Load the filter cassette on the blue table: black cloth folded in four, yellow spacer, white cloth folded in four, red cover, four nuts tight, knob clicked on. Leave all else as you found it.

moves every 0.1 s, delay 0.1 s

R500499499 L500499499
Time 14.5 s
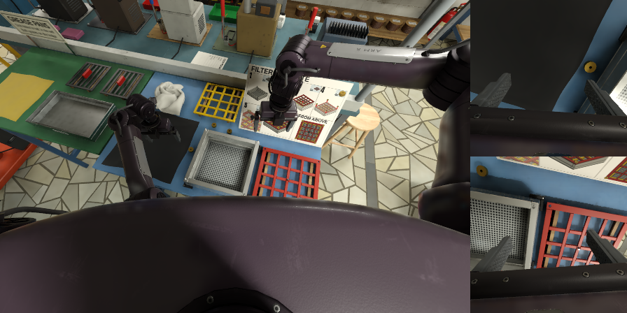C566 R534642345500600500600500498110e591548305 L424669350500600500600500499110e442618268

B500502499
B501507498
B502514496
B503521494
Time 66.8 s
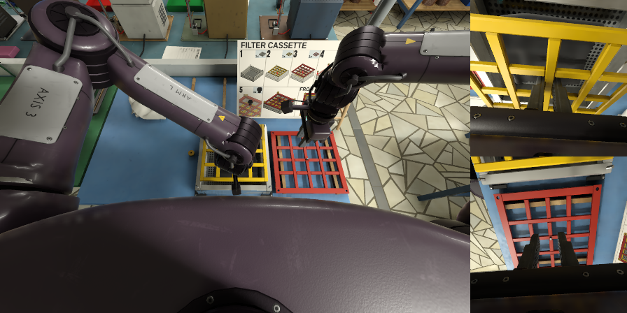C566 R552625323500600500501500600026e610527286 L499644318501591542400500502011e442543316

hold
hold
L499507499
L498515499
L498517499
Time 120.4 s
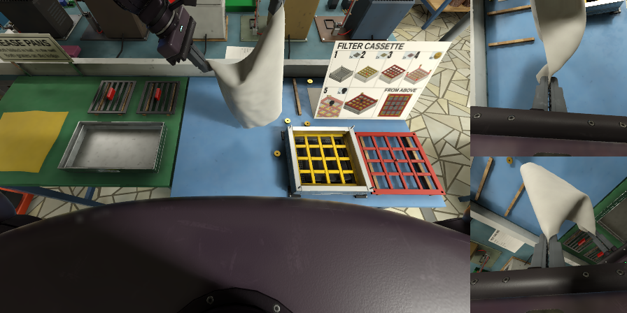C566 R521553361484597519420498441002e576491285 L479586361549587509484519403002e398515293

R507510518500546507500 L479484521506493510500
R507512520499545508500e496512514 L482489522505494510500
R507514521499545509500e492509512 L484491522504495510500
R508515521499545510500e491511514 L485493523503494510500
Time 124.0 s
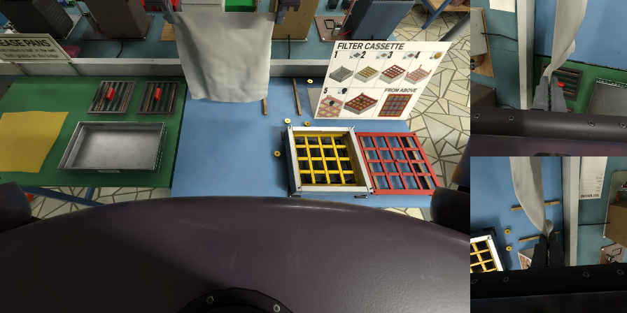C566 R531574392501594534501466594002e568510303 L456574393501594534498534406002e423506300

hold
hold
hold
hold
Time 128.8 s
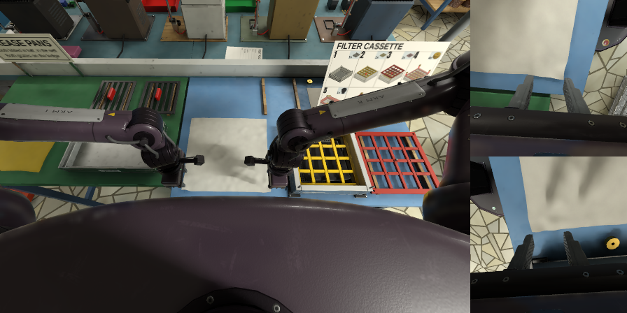C566 R531653303500600501501499600044e595549304 L453653304500600501498501400044e387553292

R497489561e487488507 L504489561
R496489557e485491508 L505489557500500500500
R497491544 L504491544
R499493530 L503493530
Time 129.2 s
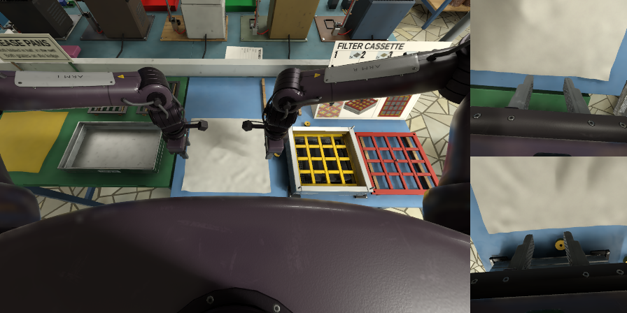C566 R530648328500600500502500600044e591543305 L455648329500600500498500400044e394548298

R500496514 L501496513
R500498503 L500498503
L500499499
hold
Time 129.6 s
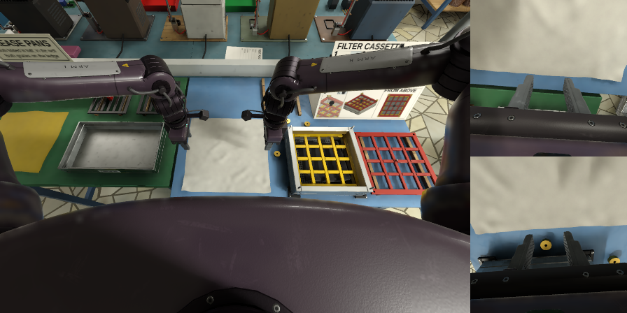C566 R530647334500600500501500600044e589542306 L455647335500600500498500400044e397547301

R500502499 L500502499
R500513498 L499513498
R500526497 L498525497
R499536495 L498536497
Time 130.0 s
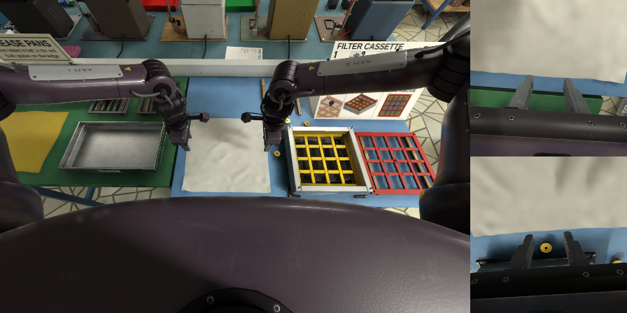C566 R529651333500600500502500600044e588544307 L455651335500600500498500400044e397548301

R499539496e490522504 L497540496500501500500
R500533496e489519504 L498533497
R500523497500501500489e491513503 L499523498501500500489
R500512498 L500512498
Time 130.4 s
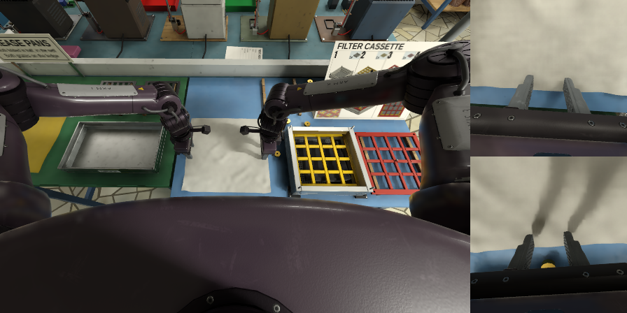C566 R529666332500600500502500600044e585552308 L454666334500600500498500400044e400556302

R500504499501500500478 L500504498500500500478
R501502499 L500502498
R501502499500500500490 L500502500500500500490
R501502500500500500490 L500502500500500500490
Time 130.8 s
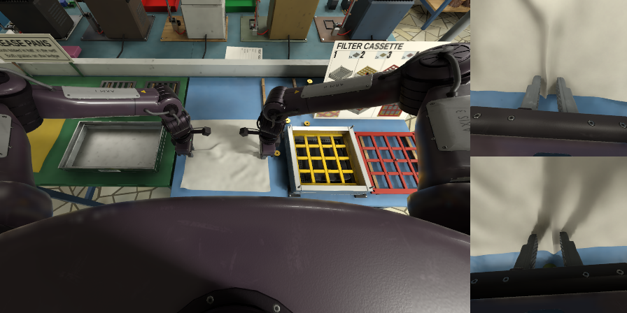C566 R529667333500600500502500600025e583554309 L454667334500600500498500400022e400557303

R501503500500500500490 L500503499500500500490
R501502500500500501490 L500502498500500500494
R501502499500500501490 L500502498500500500494
R501502499500500500493
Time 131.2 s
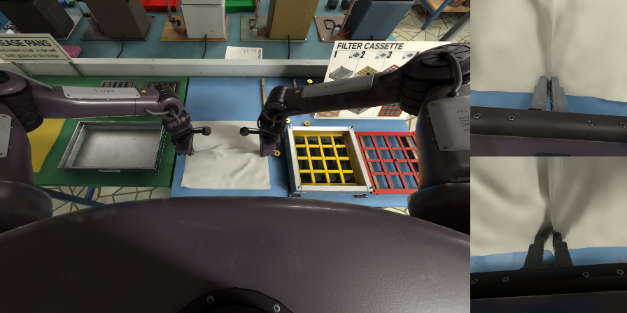C566 R529667333500600500502500600012e584554309 L454667335500600500498500400004e400557303

R501503499500500500494 L500503498
R501502498
R501502497500500500500 L500502498
hold
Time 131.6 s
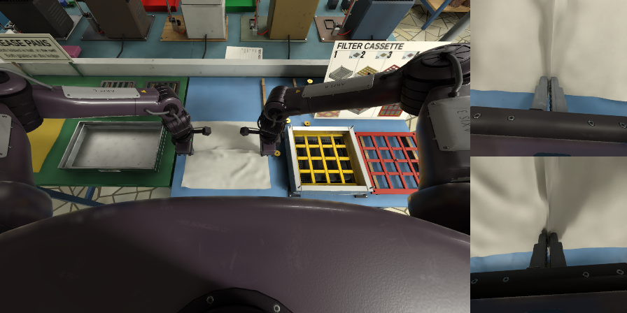C566 R529667333500600500502500600004e584554309 L454667335500600500498500400004e400557303

R501503498 L500503498
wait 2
R501501498 L500501498
R501499498 L500499498
R501498498 L500498498
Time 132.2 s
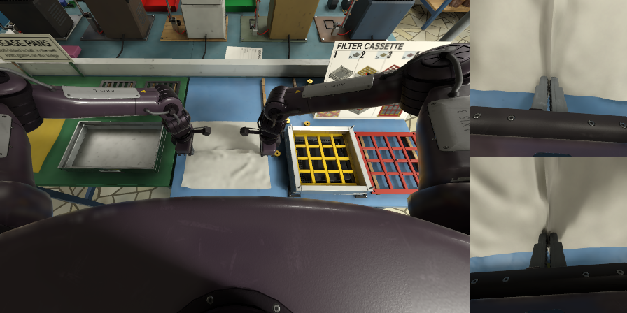C566 R529667333500600500502500600004e584554309 L454667335500600500498500400003e400557303

R500498498500500500495 L500498498500500500495
L500498498
L500498498
hold
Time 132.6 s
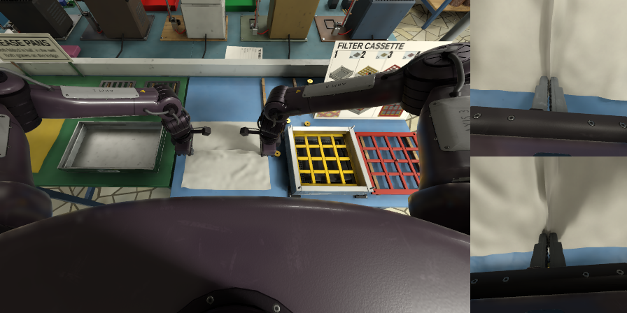C566 R529667332500600500502500600003e584553308 L454667334500600500498500400003e400557302

hold
hold
hold
R496495490500504500500 L498495499500503500500
R490489480500508500500 L496490499500508500500
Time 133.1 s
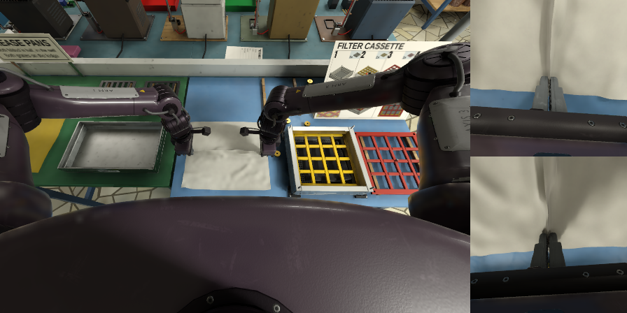C566 R529667332500600500502500600002e584553308 L454667334500600500498500400002e400557302

R483484470500512500500 L494484499500512500500e498487500
R478481462500515500500 L493480499500516500500
R474477455500518500500 L491477499500519500500
R471475450500520500500e484500506 L490475499500520500500
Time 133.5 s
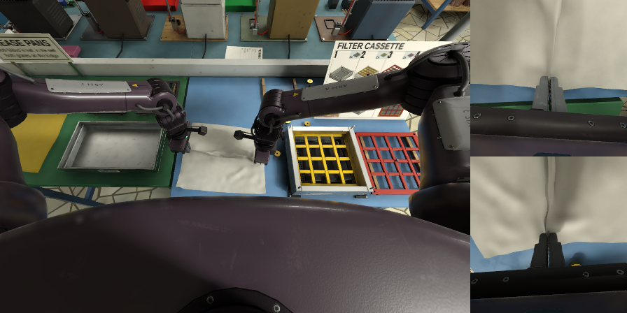C566 R522661320500600500519500598002e584553308 L451661334500600500480500402002e397552301

R470474449500521500500e477499508 L490474499500521500500
R470474450500522500500e470493510 L490474499500521500500
R471474450499522500500e460482511 L490473499500521500500
R474471452499520500500e455475508 L491470499500519500500
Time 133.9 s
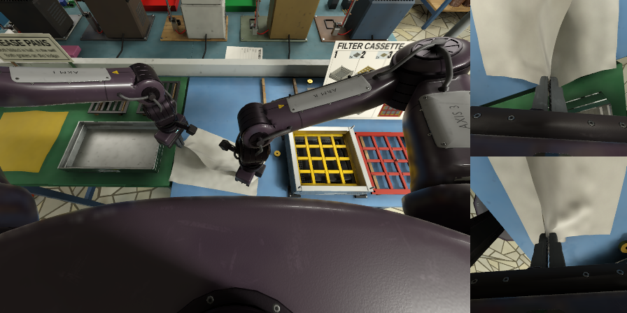C566 R509650299500600501548499587002e575552312 L447650334500600500451500413002e393545297

R481460464499515500500e466462502 L493459499500514500500
R489452478500510500500e481451497 L498451501500509500500
R502462494e501457493 L506462505500505501500
R512480509499502500500e517474493 L514480512
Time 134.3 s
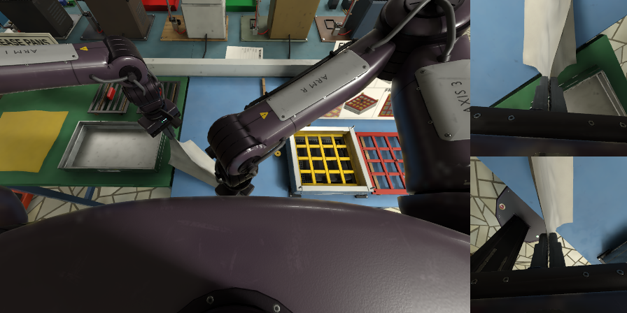C566 R500633284500600501567499574002e561536313 L444633334501600500433501426002e390536292

R520503521 L520503520
R523519526 L524519526
R523525525 L524526525
R522526522e526519498 L522526522
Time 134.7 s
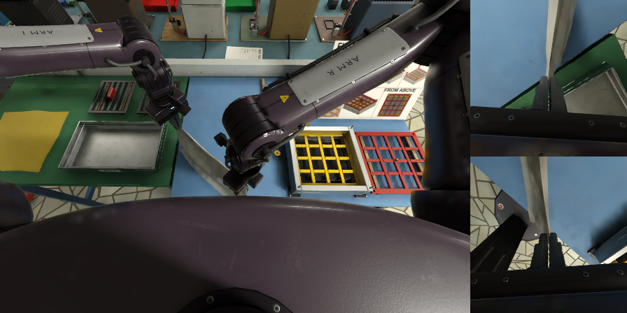C566 R507632291500600500568500573002e569531312 L451632343500600500432500427002e397536300

R520526520 L519525519
R520526518 L519525518
R520526519 L520526519
R520527520 L520527520
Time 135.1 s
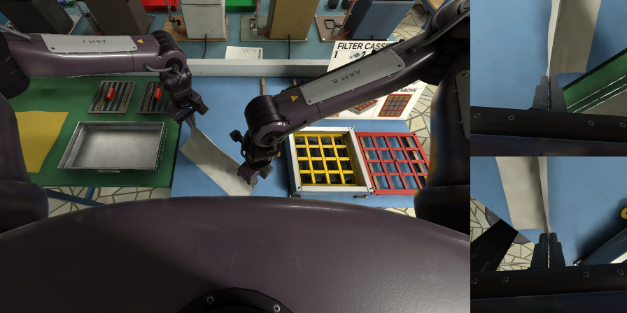C566 R516644300500600500568500573002e579539310 L460644352500600500432500427002e410542308

R520527521 L519527520
R519527520 L519527519
R518526519 L519526519
R518525518e513518495 L518524518
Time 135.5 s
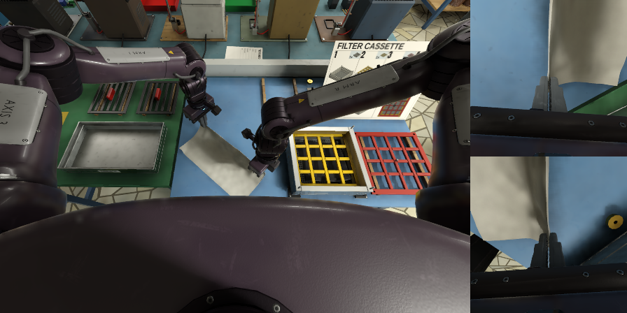C566 R524656310500600500568500573002e585545308 L469656361500600500432500427002e423551313

R516520515e512518494 L515520515
R511515511501500500528e505512497 L511515510500500500528
R505507506 L506506505
R501500501
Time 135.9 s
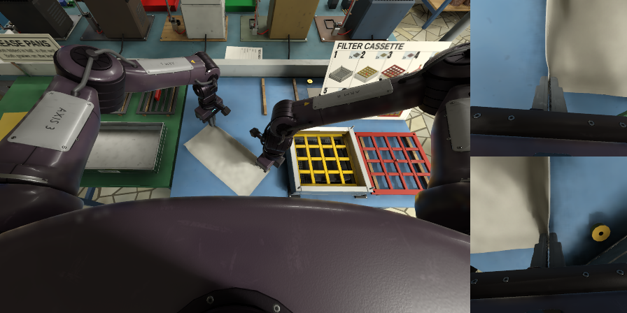C566 R531666317500600500568500573002e589551306 L475666368500600499432499427002e437559315

R498496499 L498497499
R498494499 L498494498
R499484499 L499484498
R499473500500498500540 L499473496500498500540
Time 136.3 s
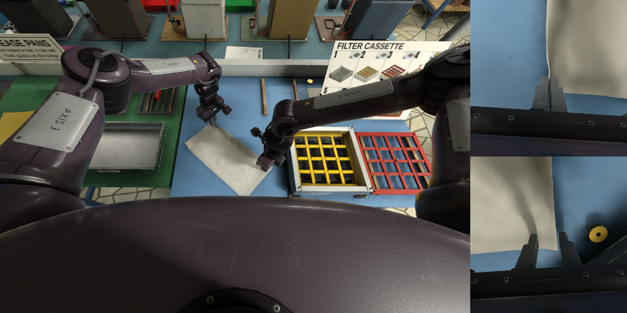C566 R531665317500600500568500573030e590551306 L476665369500600500432500427002e438558315

R495468505500490500540 L493467480500489500540e473479499
R488469510500480500531 L488469461500480500540e457478493
R482478514500472500500e480482508 L483479448500473500540
R480489517500468499500e476486510 L481489441500468500534
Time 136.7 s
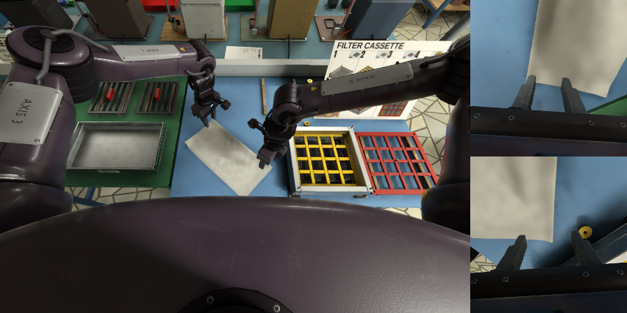C566 R528652320500600500556500583073e589543305 L473652360500600500444500417042e424549314

R479494519500466499500e471490511 L482494438500465500500
R478496520500463500500e472491509 L486496439499463500500
R475498522500459501500e467493509 L499498447499459500500
R473500523500456500500e461496509 L513502456499455500500
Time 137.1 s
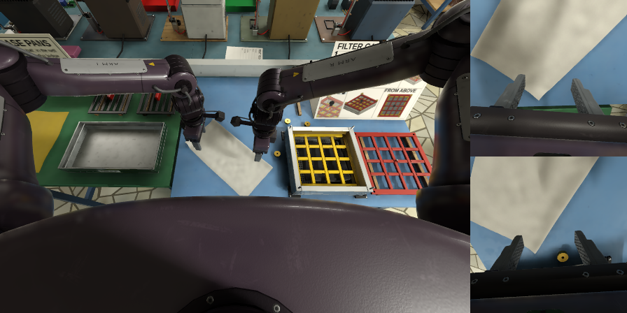C566 R520649329500600500506500600076e579538310 L466648335500600501493501400075e405550306

R472502524500455500500e459496507 L524503466499455500500e511509505
R473504522500457500500e460498505 L527505473499457500500e519506511
R478503517501466501500e470502503 L523504480500465500500e517507509
R484501511501477501500e484508502 L517502486500476500500e514503507
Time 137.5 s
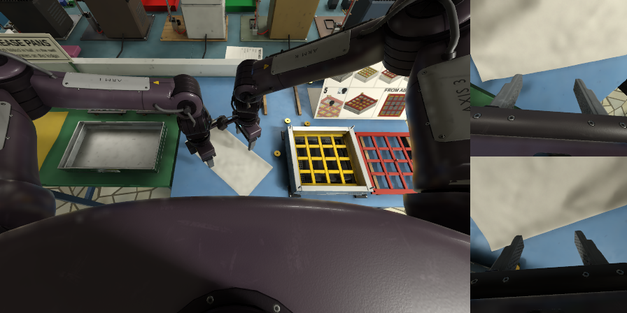C566 R508650339501600499443501582076e562535313 L474650320500600500556500417076e407553307

R493500505501488500500e493509502 L509500492500488500500e509498505
R499500500 L503499497500496500500
L501499499
hold
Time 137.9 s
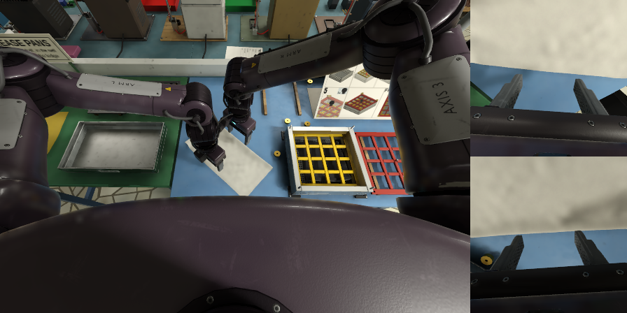C566 R503651343500600500427500568076e558538314 L478651316500600500573500432076e411554309

R500501499 L501501499
R500510498 L500510499501501499500
R500521497500501500500 L500521499503501497500
R500529497 L500529500504501496500
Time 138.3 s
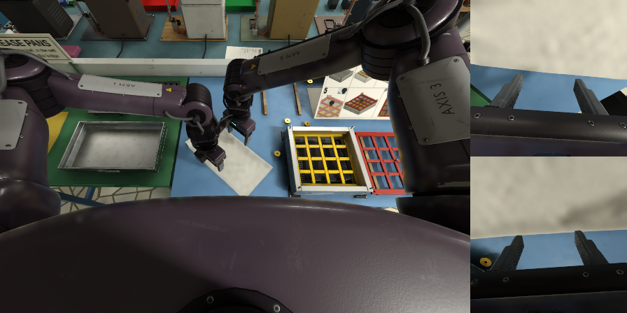C566 R503652342500600500427500568076e557539314 L478652316501600501573500432076e411555309

R499531498500501500500 L499531500504501496500
R500527498 L500527500
R500519498500500501481 L500519499502500499481
R501510499 L501510499
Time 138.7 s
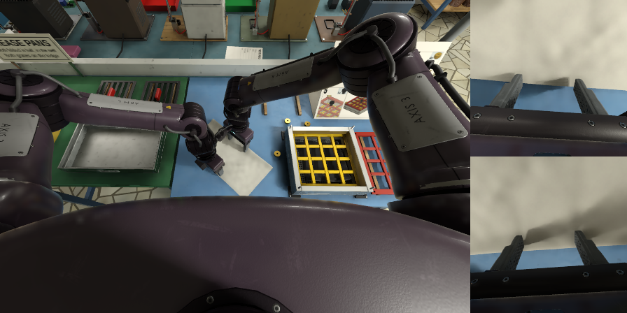C566 R503665342500600500428501569076e554548314 L478665317506600505572500431076e409562306

R502504499501500500490 L501504499500500500490
R502503499501500500490 L501503498500500500490
R502502499500500500490 L501502499500500500490
R502503499499500500490 L500503499499500500490
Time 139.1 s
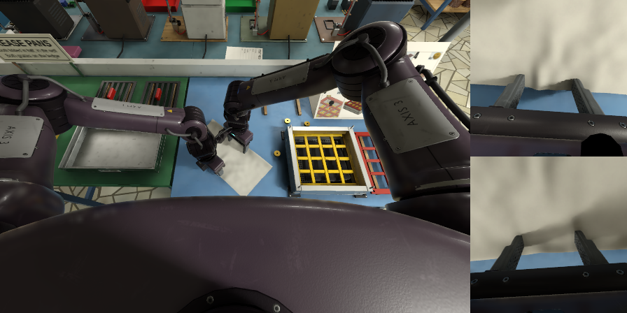C566 R503667342500600501428500569074e554550315 L479667317506600507572500431066e409564307

R501503499500501500490 L500504499500500501490
R501503498500501500490 L500503499500500501490
R502502498500500500490 L499502499499500500490e503497502
R501503498499500500490 L499503499500500500490e500498501
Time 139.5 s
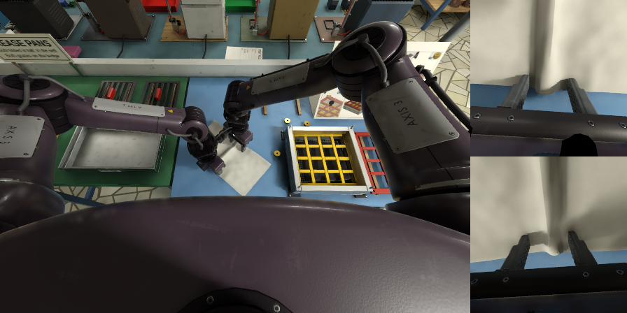C566 R502667343500600501428500569057e553550315 L479667317506600507572500431057e409564307

R501503499500500500490 L499504498500500500490
R501503499500500500490 L500503498500500500490
R502502498500500500490 L499502499500500501490
R502503498500500500490 L500503499499500501490
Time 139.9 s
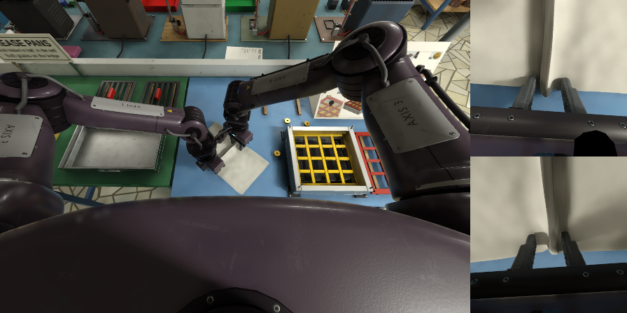C566 R502667343500600501428500569037e554550315 L479667317507600507572500431037e409563307

R502503499499500500490 L500504499499500500490
R502504499499500500490 L500504498500500500490
R502504499500500500490 L499504498500500500490
R502504498500500500491 L500504498500500501491
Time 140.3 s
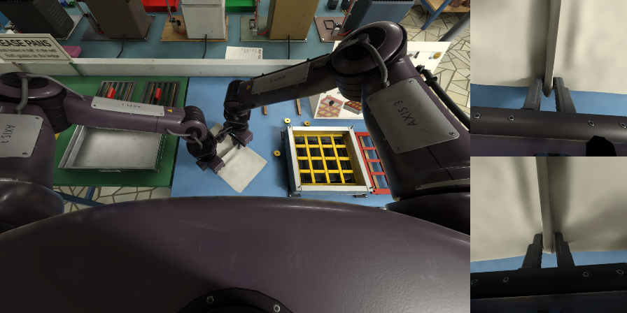C566 R502667343500600500428500569018e554550315 L479667317506600507572500430018e409563307

R502504498500501500494 L499504499500500501494
R502504498500501500495 L500504498499500500495
hold
hold
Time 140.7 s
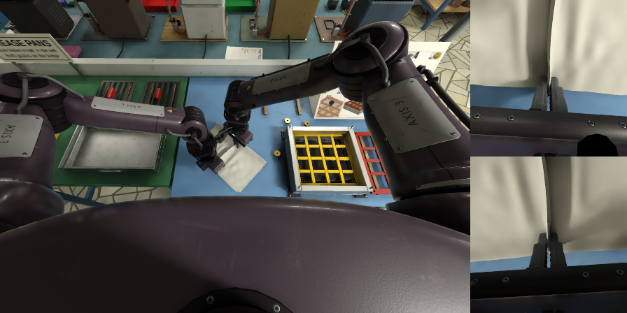C566 R502667342499600501428499569004e554550315 L478667318506600507572500430004e409563307

R502501499 L500501498
R502499498499500500490 L500499498499500501490
R502498499 L500498498
R502498499
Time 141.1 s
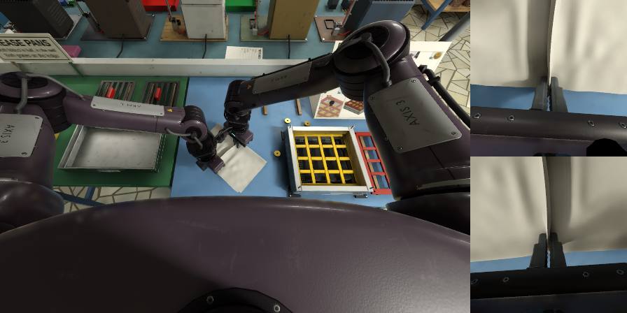C566 R503667342499600500428500569004e554550314 L478667317506600506572500430003e409563307

hold
hold
hold
R501499499
hold
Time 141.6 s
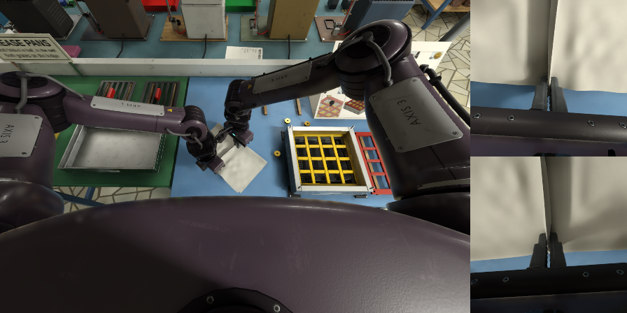C566 R503667342499600500428500569004e555550314 L478667317506600506572500430003e409563307

L500499499501500500517
hold
hold
hold
hold
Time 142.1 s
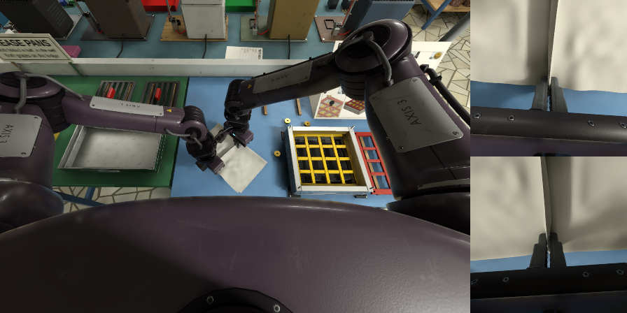C566 R503667342499600500428500569004e555549314 L478667317506600507572500430003e409563306

hold
hold
hold
hold
L503499501
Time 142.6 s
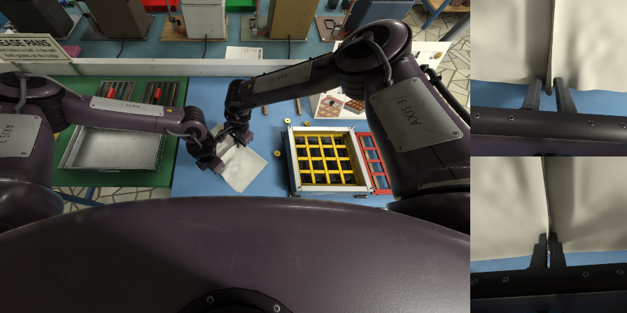C566 R503667342500600500428500569004e555549314 L478667317506600507572500430020e409563306

L505498503
L505499503
L504500503
L503503502
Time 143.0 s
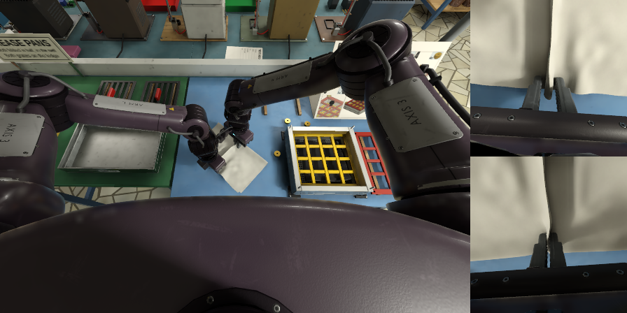C566 R503667342499600500428500569004e555549314 L480666318506600507572500430020e410563307

L501504500500500500490
L500504499
L500504499500500500490
hold
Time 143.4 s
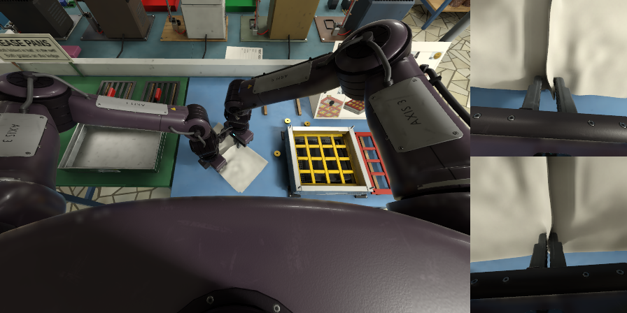C566 R503667342499600500428500569004e555550315 L480667319506600507572500430020e411563308

L500503499
L500503498499500500495
L500504498500500500495
L500503498500500500495
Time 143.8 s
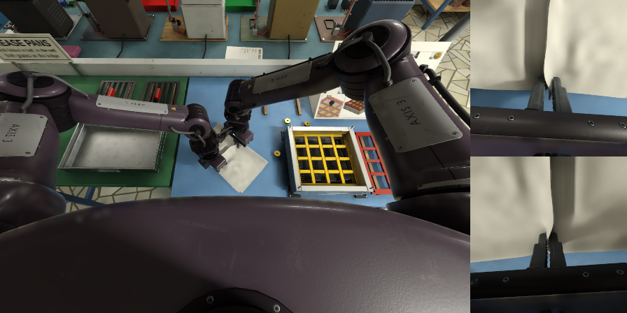C566 R503667342499600500428500569004e555550315 L480667319506600506572500430011e411563308

L500502498
L500501498
L500500498
L500499499
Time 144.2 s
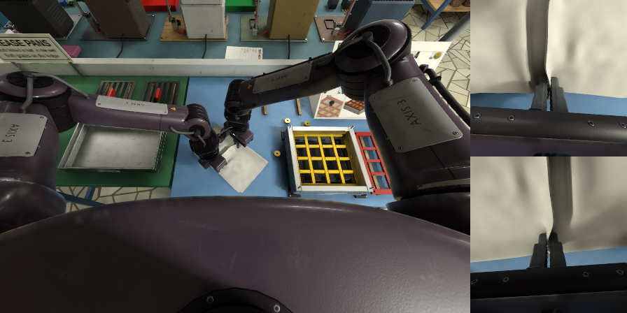C566 R503667342499600500428500569004e554550314 L480667319506600506572500430004e411563307

L500498499
hold
hold
hold
R502489498500501500500 L500489499500501500500
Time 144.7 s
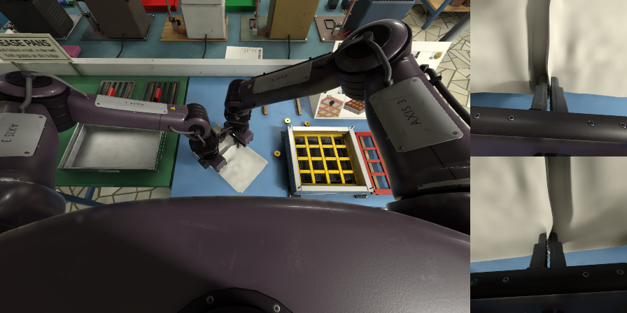C566 R503667342499600500428500569004e555549314 L480667319506600506572500430004e411563307

R502476497500503500500 L499476500500503500500
R503462497500506500500 L498462501500506500500e495476501
R504453496500508499500 L497453501500508500500
R505444497500510500500 L498444505500509500500
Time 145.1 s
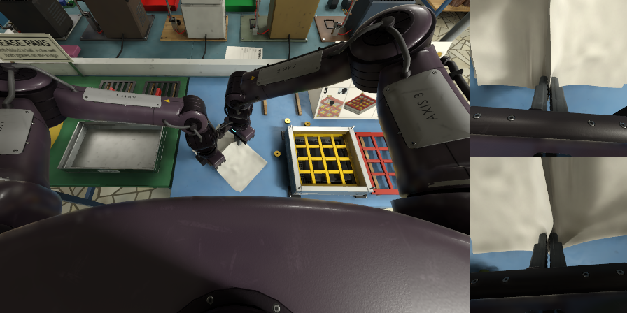C566 R503657341499600500431500573004e559543314 L480657319507600506568500427004e408557307

R507440499500511500500e510484497 L499440509500511501500e495465498
R511441505499514500500e515470492 L502441518500514501500e503454500
R515447512499517500500e511467491 L505447529499517501500e511449500
R518454520500519500500e509478492 L509454540499520500500e519458502
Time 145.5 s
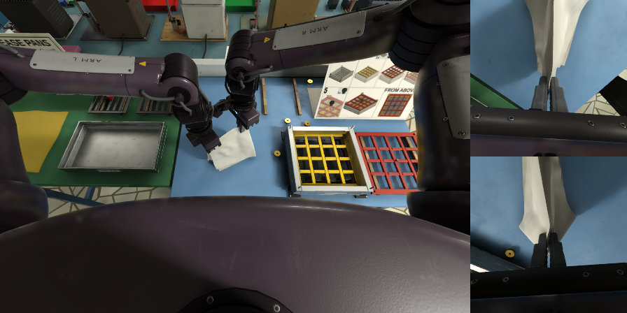C566 R506632342500600500445500584004e567531312 L479632324507600505555500416004e406541306

R520462525500521500500e507487495 L512461547500521500500e524472505
R521467528500522500500 L514466551500521500500e530480508
R520469528500521500500e497487496 L514469551500521500500e538475507
R519472525500519500500e493485495 L512472546501519500500e539477506
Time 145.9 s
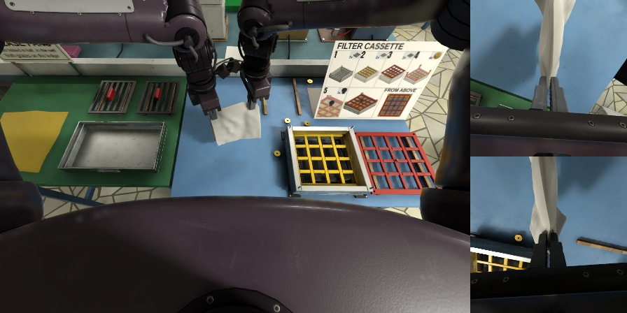C566 R514614352500600500473500596004e571523308 L483614344508600502527499404004e415526308

R516475521500517500500e492489497 L510474539501516500500e537485505
R511481514500513500500e492495499 L507481527501513500500e531493505
R507487509501508499500e491496500 L505487518501509500500e523496503
R504494505501504499500e493497500 L502494509501504500500
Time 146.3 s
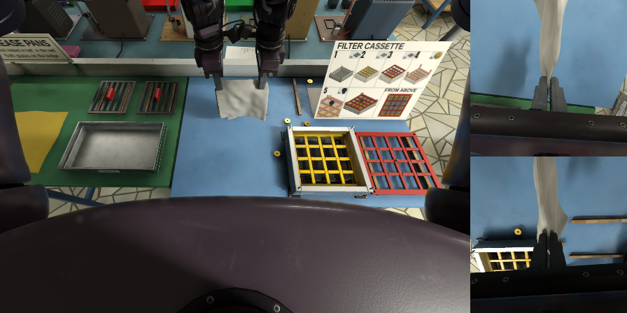C566 R521604362499600500498500600004e569517306 L488604361509600500502499400004e430518309

R501498501
hold
hold
hold
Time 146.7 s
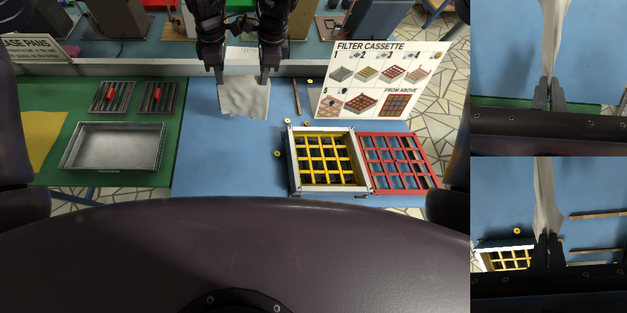C566 R522603363500600500501500600004e568516306 L489602364509600500498500400004e432518309

hold
L499500499
hold
hold
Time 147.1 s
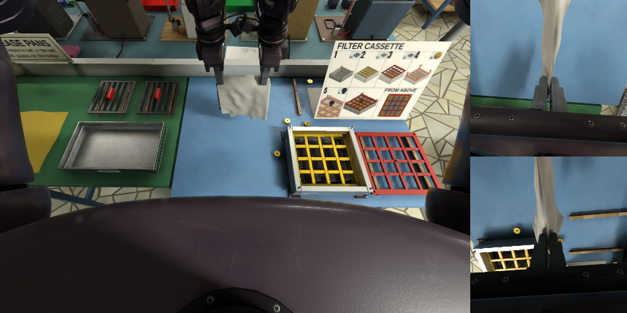C566 R522603363500600500501500600004e568516306 L489602364509600500498500400004e432518309

R500499498 L499500498
hold
hold
hold
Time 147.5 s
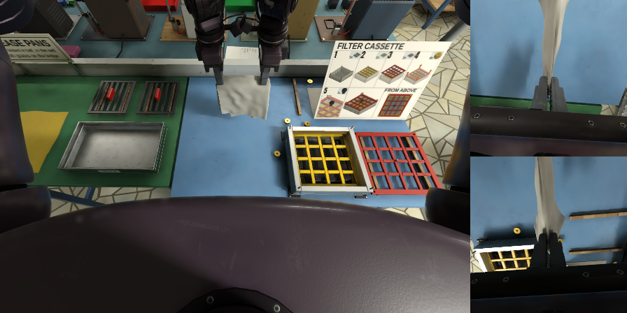C566 R522603363500600500501500600004e568516306 L488603364509600500498500400004e432518309

hold
hold
hold
hold
hold
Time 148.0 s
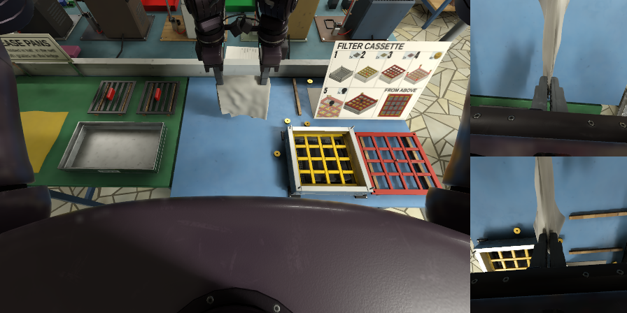C566 R522603363500600500501500600004e568516306 L488603364509600500498500400004e432518309

hold
B500499500
B500494500
B500486500
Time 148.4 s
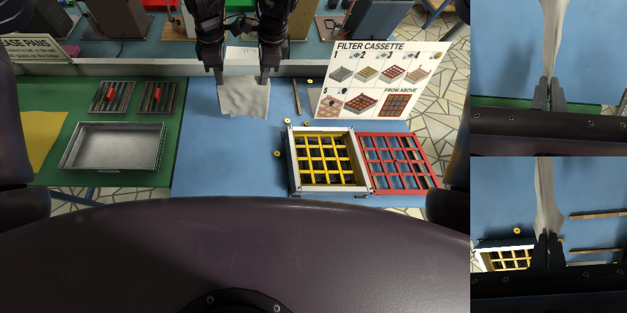C566 R522603363500600500501500600004e569516306 L489603364509600500498500400004e432518309

B501477500
B501468500
B501459500
B501452500
